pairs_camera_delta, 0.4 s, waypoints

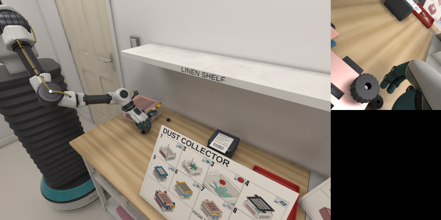R -129 105 948, 1 83 56, 89 24 -38, 39, tips 15 20 124, 24 74 125, 6 74 125, -10 41 66, -21 39 59. Base. Camera 647, -1 -83 -55

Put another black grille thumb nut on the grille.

position x=+0 y=+15 z=+12 rotation rx=+0.0 ry=+0.1 rz=-0.1 grip=-19 thumb thumb_x=+1 thumb_y=+9 thumb_z=-1 index index_x=-1 index_y=-4 index_z=-1 middle middle_x=+0 middle_y=-4 middle_z=+0 ring ring_x=+0 ring_y=+0 ring_z=-1 little little_x=+0 little_y=+0 little_z=-2 | base forward=+0 left=+0 turn_left=+0.0
